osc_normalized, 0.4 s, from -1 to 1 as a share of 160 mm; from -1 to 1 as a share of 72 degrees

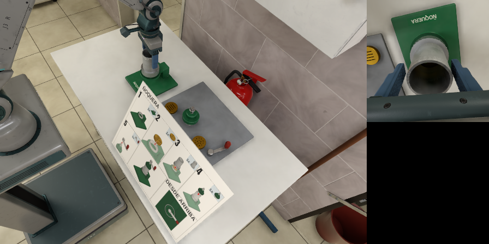R 586 33 152, -1 -1 -100, 14 99 -1, 72. Base. Camera 218 -567 841, 37 36 -85, 80 -60 9

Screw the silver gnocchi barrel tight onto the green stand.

[0.004, 0.005, 0.003, 0.008, 0.004, 0.624, -0.30, 0.000, 0.000, 0.000]
